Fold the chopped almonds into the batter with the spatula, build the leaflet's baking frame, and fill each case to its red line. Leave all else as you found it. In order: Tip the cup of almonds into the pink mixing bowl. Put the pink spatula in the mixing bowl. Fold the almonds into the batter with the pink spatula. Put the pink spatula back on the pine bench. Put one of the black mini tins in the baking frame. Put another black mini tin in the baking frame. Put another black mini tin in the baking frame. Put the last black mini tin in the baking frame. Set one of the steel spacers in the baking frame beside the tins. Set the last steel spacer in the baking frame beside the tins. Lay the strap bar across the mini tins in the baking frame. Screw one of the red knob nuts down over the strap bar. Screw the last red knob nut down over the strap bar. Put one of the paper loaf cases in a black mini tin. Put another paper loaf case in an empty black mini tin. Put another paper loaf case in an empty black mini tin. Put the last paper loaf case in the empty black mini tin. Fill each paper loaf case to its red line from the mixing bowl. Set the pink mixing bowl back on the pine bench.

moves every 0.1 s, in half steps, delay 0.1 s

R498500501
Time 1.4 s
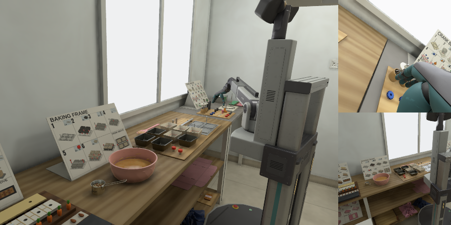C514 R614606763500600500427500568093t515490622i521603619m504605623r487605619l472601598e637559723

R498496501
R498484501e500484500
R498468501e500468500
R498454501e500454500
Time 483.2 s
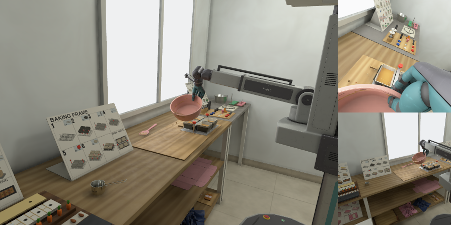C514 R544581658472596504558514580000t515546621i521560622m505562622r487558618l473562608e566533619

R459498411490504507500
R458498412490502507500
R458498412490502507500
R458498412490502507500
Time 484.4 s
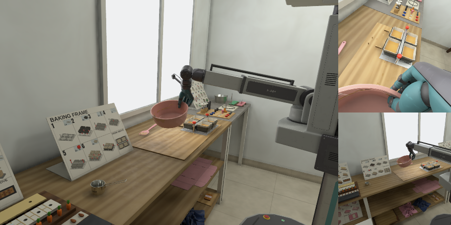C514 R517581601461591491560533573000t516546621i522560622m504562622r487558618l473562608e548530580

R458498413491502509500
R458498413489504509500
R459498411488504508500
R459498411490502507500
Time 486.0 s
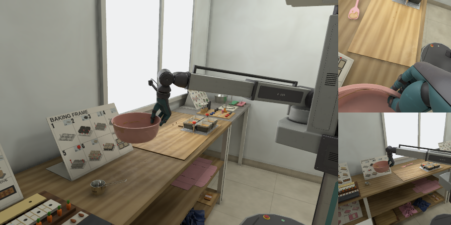C514 R480586520445580475558558557000t516546621i522560622m504562622r487558618l473562608e517535520

R496596491
R500598500
R502596504t504527483i498485495m501493498r501496499
R502590505
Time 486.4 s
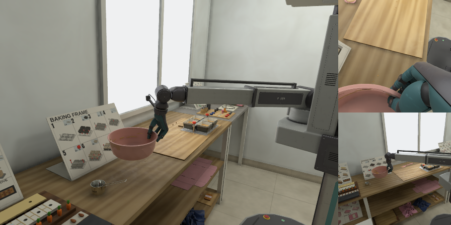C514 R478604518444579475558559557000t516547620i522560622m504562622r487558618l473562608e517549519

R502576504
R502560504
R502532504
hold
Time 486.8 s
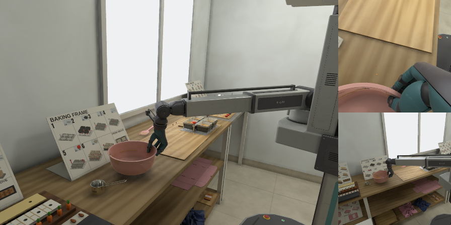C514 R478621518444579475557559557000t516547620i521561622m504562622r488558618l473562608e517564519

R501496502
hold
hold
hold
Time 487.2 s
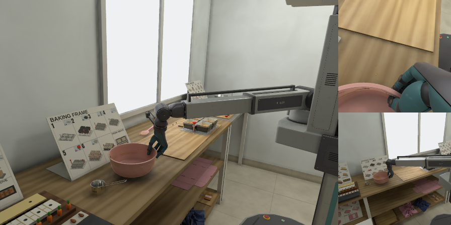C514 R479623518444579475558559557000t516547620i521561622m504562622r488558618l473562608e517565519

hold
R499494503
hold
hold
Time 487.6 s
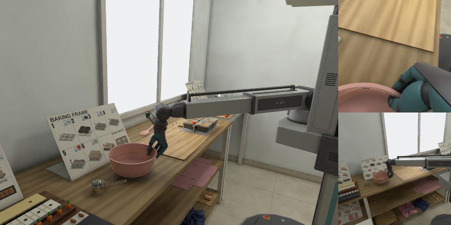C514 R478622518444579475558559557000t516547620i521561622m504562622r488558618l473562608e517565519

R502498504
hold
R501500502
R501508502
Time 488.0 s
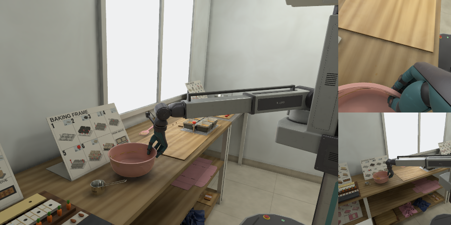C514 R478622518444579475558559557000t516547620i521561622m504562622r488558618l473562608e517565519

R501516502
R499512503
hold
R502498504
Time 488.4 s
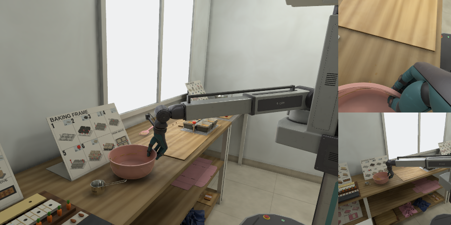C514 R478625518444579475557559557000t516547620i521561622m504562622r488558618l473562608e517567519

hold
hold
R501498502
hold
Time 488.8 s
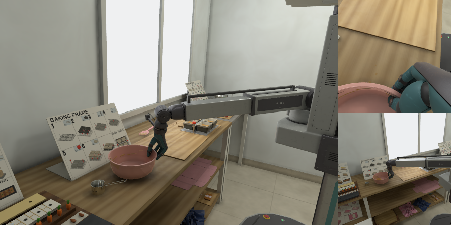C514 R478625518444579475558559557000t516547620i521561622m504562622r488558618l473562608e517567519

Rt503526484m500493497r500496498
hold
hold
hold
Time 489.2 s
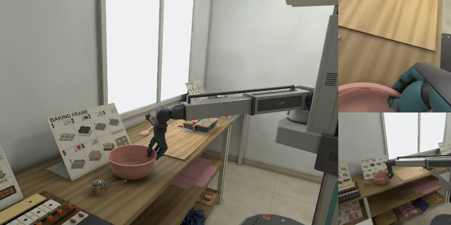C514 R478625518444579475558559557000t516546620i521561622m504562622r487557618l473562608e517567519

hold
hold
hold
hold
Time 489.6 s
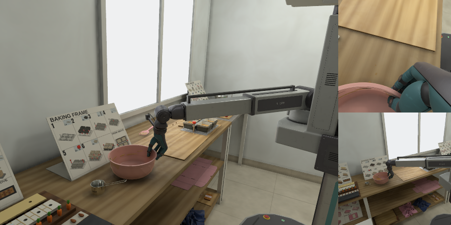C514 R478625518444579475558559557000t515546620i521561622m504562622r487557617l473562608e517567519

hold
hold
hold
hold
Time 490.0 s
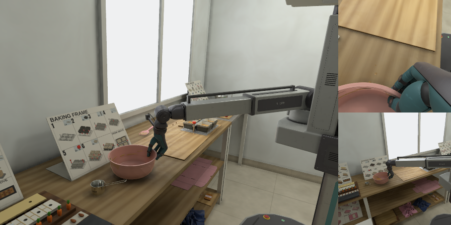C514 R478625518444579475558559557000t515546620i521561622m504562622r487557617l473562608e517567519

hold
hold
hold
hold
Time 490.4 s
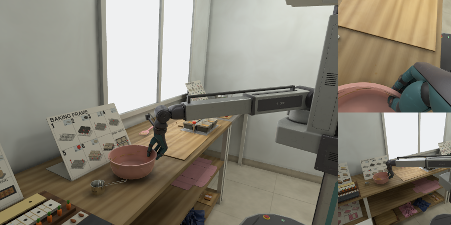C514 R478625518444579475558559557000t515546620i521561622m504562622r487557617l473562608e517567519

hold
hold
hold
hold
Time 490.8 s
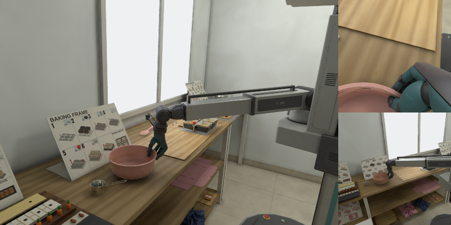C514 R478625518444579475558559557000t515546620i521561622m504562622r487557617l473562608e517567519

hold
hold
hold
hold
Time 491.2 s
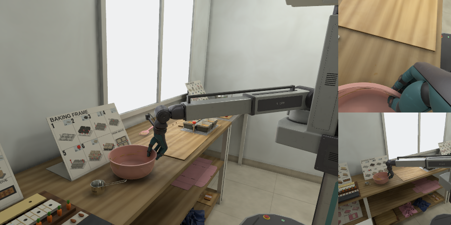C514 R478625518444579475558559557000t515546620i521561622m504562622r487557617l473562608e517567519

hold
hold
hold
hold
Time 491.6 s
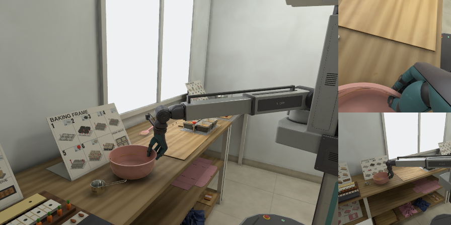C514 R478625518444579475558559557000t515546620i521561622m504562622r487557617l473562608e517567519

hold
hold
Rt502526484i500484494r501498499
hold
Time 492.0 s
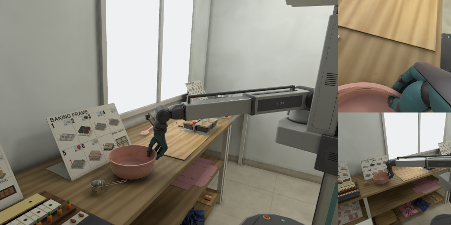C514 R478625518444579475558559557000t515546620i521561622m504562622r487557617l473562608e517567519

hold
hold
hold
hold
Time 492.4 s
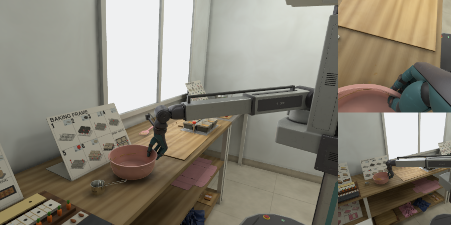C514 R478625518444579475558559557000t515546621i522560622m504562622r488558618l473562608e517567519

hold
hold
hold
hold
